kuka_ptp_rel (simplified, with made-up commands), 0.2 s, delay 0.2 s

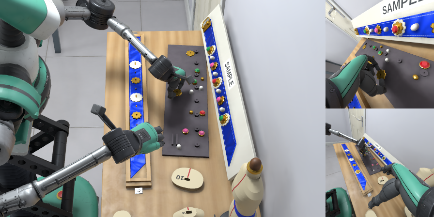R joints 74 97 -53 123 128 -61 -6, 391 -242 278, -21 37 -91, 80 60 6, 96, tips 15 -12 123, 21 106 124, 4 106 125, -13 107 122, -28 104 102. L joints 71 39 -78 97 34 -102 113, 546 207 30, 0 0 -100, -52 -86 0, 17, tips 17 -23 108, 18 -66 108, 6 -44 68, -10 -40 60, -21 -40 55. Torso joints 206. Base. Camera 394 -1116 1305, 6 70 -71, 100 -5 2

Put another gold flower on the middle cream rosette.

R: PTP_REL {A1 -0.01, A2 0.06, A3 -0.03, A4 0.02, A5 0.04, A6 0.03, A7 -0.06}
L: PTP_REL {A1 -0.29, A2 5.74, A3 0.36, A4 10.00, A5 -0.04, A6 1.12, A7 -3.63}
L: GRIP(1.8)
L: SET_middle({middle_x 0.0, middle_y 0.0, middle_z -0.9})
